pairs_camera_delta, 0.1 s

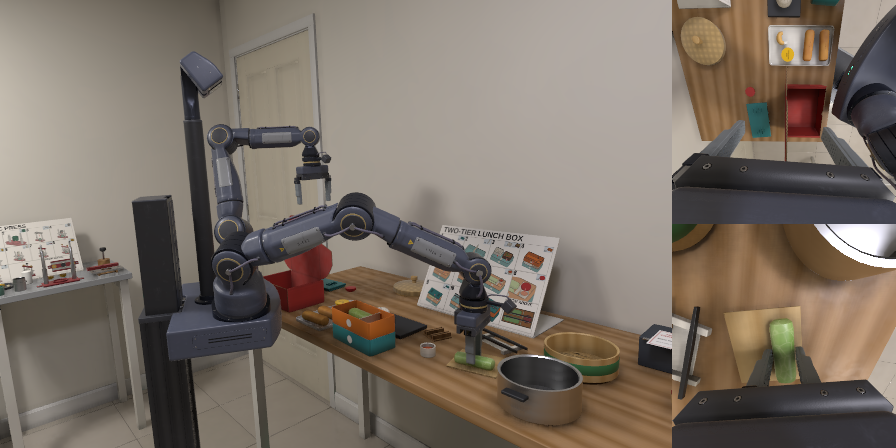R 342 326 1162, 5 99 16, -59 16 -79, 33. L -79 -89 1694, 6 99 16, -83 13 -55, 110. Base. Camera 559, -5 -99 -16

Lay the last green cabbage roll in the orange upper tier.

R: position x=+0 y=-4 z=+0 rotation rx=-0.1 ry=+0.0 rz=-0.1 grip=-1 | L: position x=+0 y=+0 z=+0 | base forward=+0 left=+0 turn_left=+0.0
